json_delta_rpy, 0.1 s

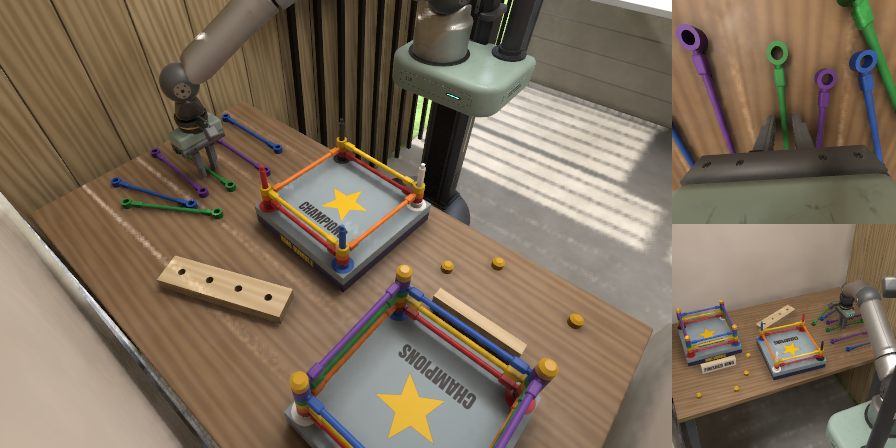R 684 -220 15, 0 0 -100, 100 -1 0, 24. Base. Camera 1035 531 654, -49 -46 -74, -67 74 -2

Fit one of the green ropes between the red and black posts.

{"arm": {"grip": 0.00}}
